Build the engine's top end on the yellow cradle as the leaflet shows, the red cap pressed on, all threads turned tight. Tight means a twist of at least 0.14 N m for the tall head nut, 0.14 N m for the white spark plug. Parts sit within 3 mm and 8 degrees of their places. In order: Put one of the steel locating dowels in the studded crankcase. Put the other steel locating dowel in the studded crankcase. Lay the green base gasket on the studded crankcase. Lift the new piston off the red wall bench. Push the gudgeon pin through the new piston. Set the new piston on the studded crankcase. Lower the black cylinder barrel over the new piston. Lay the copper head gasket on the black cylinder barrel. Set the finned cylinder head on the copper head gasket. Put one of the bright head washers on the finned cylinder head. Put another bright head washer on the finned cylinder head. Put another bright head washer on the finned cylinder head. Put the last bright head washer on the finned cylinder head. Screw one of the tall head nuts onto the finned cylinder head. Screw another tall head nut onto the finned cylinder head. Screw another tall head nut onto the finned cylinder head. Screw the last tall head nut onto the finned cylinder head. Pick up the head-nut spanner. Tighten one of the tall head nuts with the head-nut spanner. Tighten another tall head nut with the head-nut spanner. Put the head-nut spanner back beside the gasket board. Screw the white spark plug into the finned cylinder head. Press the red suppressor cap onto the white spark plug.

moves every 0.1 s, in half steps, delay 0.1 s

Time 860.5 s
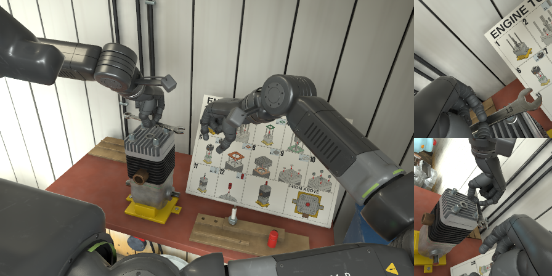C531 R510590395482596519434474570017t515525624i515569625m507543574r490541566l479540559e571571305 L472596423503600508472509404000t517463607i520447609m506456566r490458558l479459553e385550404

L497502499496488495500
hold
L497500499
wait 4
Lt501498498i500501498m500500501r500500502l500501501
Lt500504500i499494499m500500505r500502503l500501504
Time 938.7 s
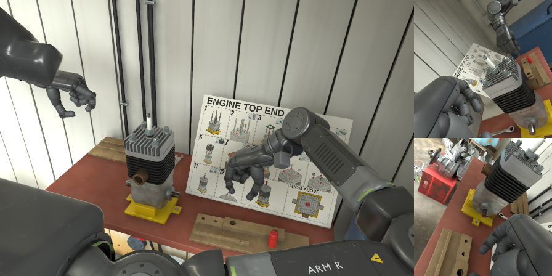C531 R530623389498600497410499543016t515525624i515568626m506543574r490540566l478539559e571577309 L428592423537593501407537498017t517476606i517431608m506456574r490460566l479461559e323572384

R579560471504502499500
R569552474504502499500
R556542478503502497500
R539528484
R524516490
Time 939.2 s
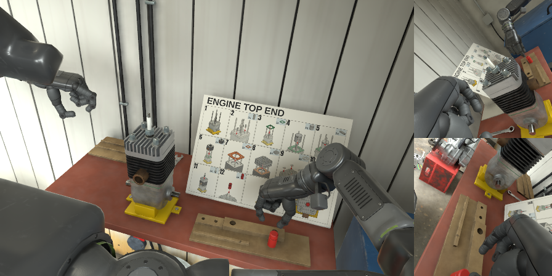C531 R548637382499600500411499545016t515525624i515568626m506543574r490540566l478539559e572583299 L428593423537593501407537498017t517476606i517431608m506456574r490460566l479461559e323572384

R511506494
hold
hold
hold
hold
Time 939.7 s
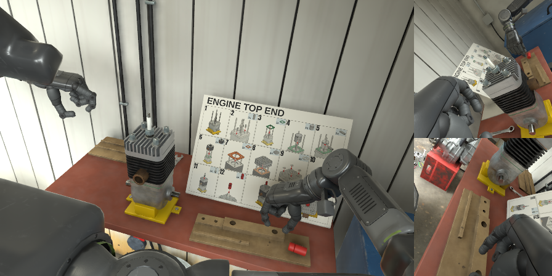C531 R551639381500600500411500545016t515525624i515568626m506543574r490540566l478539559e572583297 L428593423537593501407537498017t517476606i517431608m506456574r490460566l479461559e324572384

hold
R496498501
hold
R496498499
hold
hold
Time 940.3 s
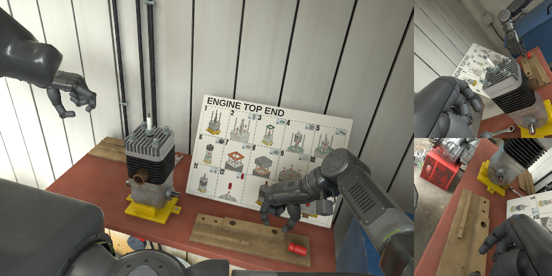C531 R550639382500600500411500545016t515525624i515568626m506543574r490540566l478539559e572583298 L428593423537593501407537498017t517476606i517431608m506456574r490460566l479461559e324572384

R501498497502512495500t500498500i500502500
R505500496505524490500
R507502495506532487500i500502500
R506502494506532485500
R504502494506534485500
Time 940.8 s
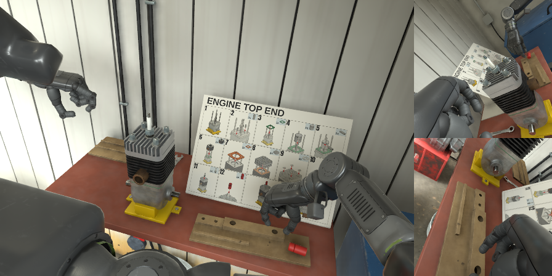C531 R551639381506600502418504557019t515523624i515570626m506543574r490540566l478539559e572583293 L428592423537593501407537498017t517476606i517431608m506456574r490460566l479461559e323572384

R505502496506534485500
R505502496506534485500
R505502496506534485500
R505502496506534485500
R507504495507534483500
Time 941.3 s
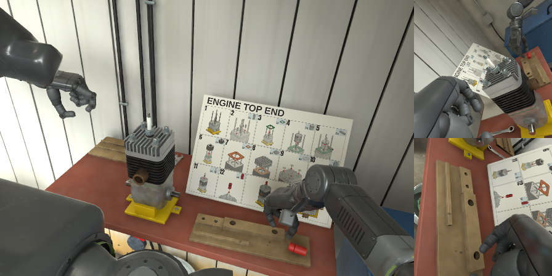C531 R554640381521598503443510581019t515523624i515571626m506543574r490540566l478539559e571583285 L428593423537593501407537498017t517476606i517431608m506456574r490460566l479461559e324572384

R507504495505534483500
R505504496506534485500
R506504498506532485500
R508504497506534485500
R506502498506534485500
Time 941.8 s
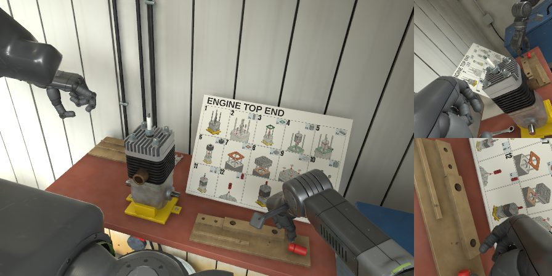C531 R556642380535594499471512595019t515523624i515571626m506543574r490540566l478539559e571584285 L428592423537593501407537498017t517476606i517431608m506456574r490460566l479461559e324572384

R505502496506534485500
R506504498506534485500
R508504497507534485500e504496528
R508504497505534483500
R506500500505534483500
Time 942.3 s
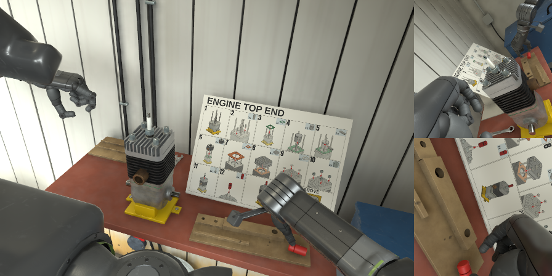C531 R559643379544589492500509600019t515523624i515571626m506543574r490540566l478539559e571584289 L428593423537593501407537498017t517476606i517431608m506456574r490460566l479461559e324572384

R506504498506534485500
R508504497506534485500
R508504497506532485500
R506502498506528487500
R502500499504516492500
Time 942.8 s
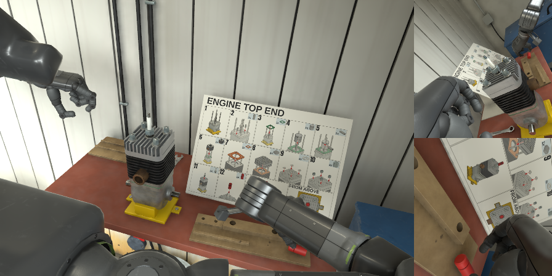C531 R561644379552583481531502595019t515523624i515571626m506543574r490540566l478539559e572585300 L428592423537593501407537498017t517476606i517431608m506456574r490460566l479461559e324572384

hold
R499498498499502498500
hold
R499498498
hold
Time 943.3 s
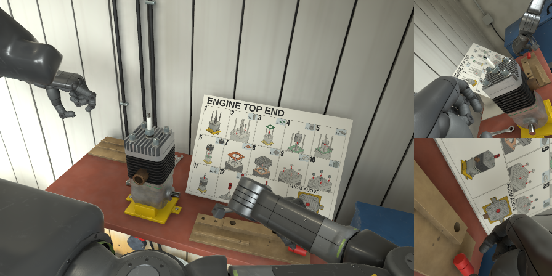C531 R561644379554582478538499592019t515523624i515571626m506543574r490540566l478539559e572585304 L428592423537593501407537498017t517476606i517431608m506456574r490460566l479461559e324572384

hold
R501498497
hold
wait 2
R499508498498498501500
R501518496
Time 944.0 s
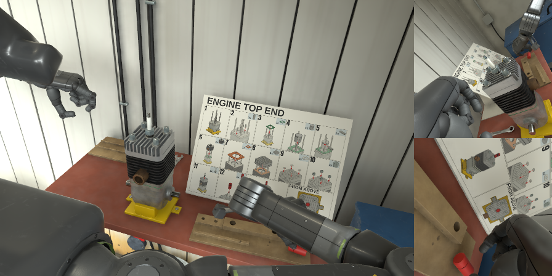C531 R562644378554582478538500592019t515523624i515571626m506543574r490540566l478539559e572585303 L428593423537593501407537498017t517476606i517431608m506456574r490460566l479461559e324572384

R501528496501498502500
R499530498501498502500
R499522498500498500500
R499514498
R499506498
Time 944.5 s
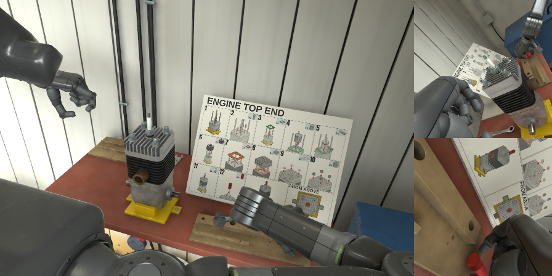C531 R562651378553582479536501593019t515523624i515571626m506543574r490540566l478539559e571587304 L428593423537593501407537498017t517476606i517431608m506456574r490460566l479461559e324572384

hold
hold
Rt500503500i500497500
Rt500505500i500494500
hold
Rt500504500i500494500
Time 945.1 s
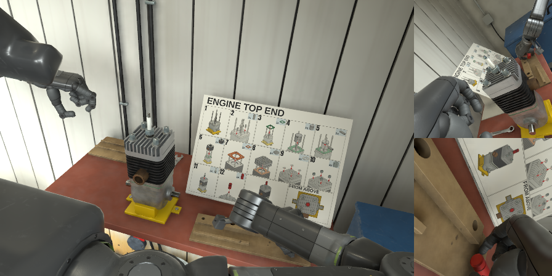C531 R562652378553582479536501593014t515526624i515567626m506543574r490540566l478539559e571588304 L428593423537593501407537498017t517476606i517431608m506456574r490460566l479461559e324572384

Rt500504500i500494500
Ri500494500
Rt500501500i500498499
Rt501505499i501493498m500500499
Rt501512496i502487495m500500497r500500497l501500497
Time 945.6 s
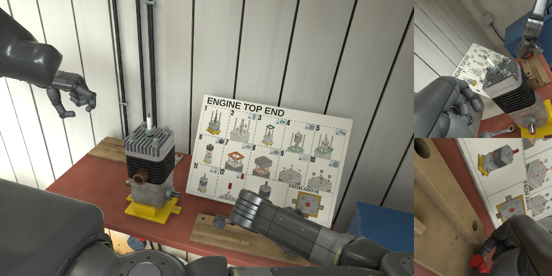C531 R562652378553582479536501593009t515529624i515561625m506543574r490540566l478539559e571588304 L428593423537593501407537498017t517476606i517431608m506456574r490460566l479461559e324572384

Rt502517494i503483494
Rm500500497r500500497
Rt502517495m500500497r500500497l501500498
Rm500500497l501501498
Rm500500497r500500497l500500498
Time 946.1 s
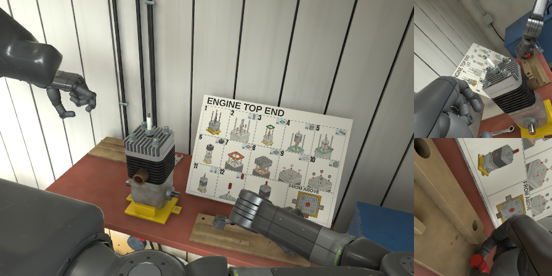C531 R562652378553582479536501593007t515530624i516560625m506544569r490540561l479540555e571588304 L428593423537593501407537498017t517476606i517431608m506456574r490460566l479461559e324572384

Rm500500497r500500497l500500498
hold
Rm500500497r500501498l500501498
hold
R499496498m500500497r499501498
R499492498
R499486498m500501498r499501499l500501499
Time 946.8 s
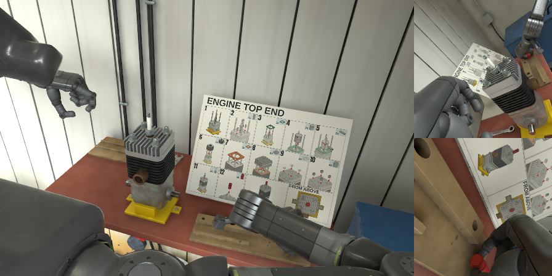C531 R562652378553582479536501593007t515530624i516560625m506544564r490541558l479540552e571588304 L428593423537593501407537498017t517476606i517431608m506456574r490460566l479461559e324572384

R499484498
R499476498
R500470500r500502499
R498472501
R497482499
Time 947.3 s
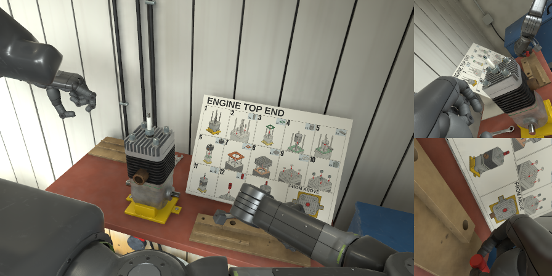C531 R562647378553582479536500593007t515530624i516560625m506545563r490542556l478541551e572586303 L428592423537593501407537498017t517476606i517431608m506456574r490460566l479461559e324572384

R499490498
hold
hold
hold
R492492501501498504500
R484484503501496508500
